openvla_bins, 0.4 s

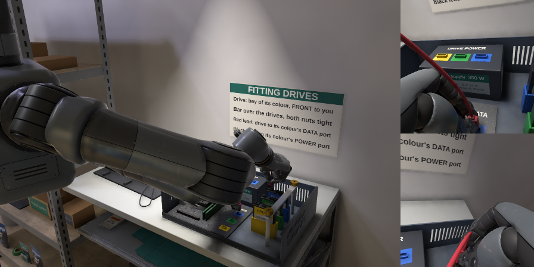R 223 144 1036, -3 75 66, 96 -17 24, 0, tips 16 43 121, 25 59 126, 6 45 121, -14 43 56. L 119 233 1074, 45 85 28, -3 33 -94, 0, tips 16 -40 123, 24 -56 126, 6 -44 120, -14 -43 56. Base. Camera 636, -3 -94 -34

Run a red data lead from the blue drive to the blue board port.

128 139 131 128 128 128 0 128 128 128 128 128 128 128 128 128 128 128 128 128 138 131 129 127 126 0 128 128 128 128 128 127 128 128 128 128 128 128 128 128 128
